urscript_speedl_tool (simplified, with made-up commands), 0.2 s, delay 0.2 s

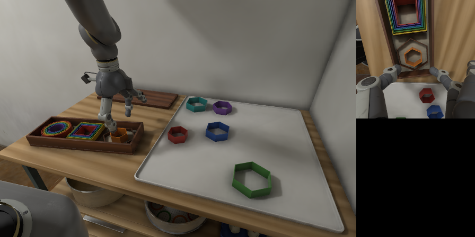R -201 360 575, 1 100 3, 30 -3 95, 72, tips 0 -48 176, 30 123 158, 0 47 178, -30 123 158. Base. Camera 458, -1 53 85, 100 2 0

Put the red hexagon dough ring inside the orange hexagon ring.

speedl(in_tool([-0.190, 0.110, 0.000, 0.00, -0.01, 0.64]), a=5)
rq_move(132)
set_thumb([0.000, 0.000, 0.000])
set_index([0.000, 0.004, -0.006])
set_middle([0.000, 0.000, 0.000])
set_ring([0.000, 0.000, 0.000])
set_base([0.000, 0.000, 0.00])
